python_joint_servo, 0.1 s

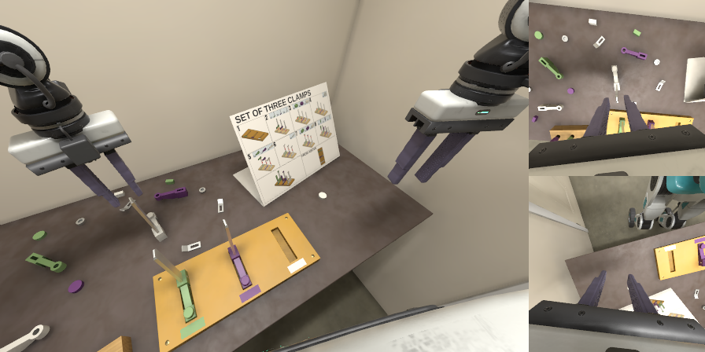R joints 113 80 -88 119 -74 109 -129, 339 -370 1068, 0 0 -100, 15 99 0, 50. L joints 129 40 -126 101 -62 78 77, 456 221 1027, 0 0 -100, 48 -88 0, 34. Torso joints 369. Base. Camera 148 -18 1339, 68 -15 -72, -22 -97 0
right.servo_j([1.966, 1.401, -1.529, 2.086, -1.295, 1.907, -2.259])
right.gripper.move(0.050)
left.servo_j([2.260, 0.706, -2.203, 1.767, -1.086, 1.355, 1.346])
left.gripper.move(0.034)
torso.move(0.369)
base.move(0.000, 0.000, 0.000)

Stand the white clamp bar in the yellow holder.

right.servo_j([1.965, 1.401, -1.530, 2.087, -1.296, 1.906, -2.258])
left.servo_j([2.196, 0.730, -2.176, 1.792, -1.153, 1.329, 1.368])
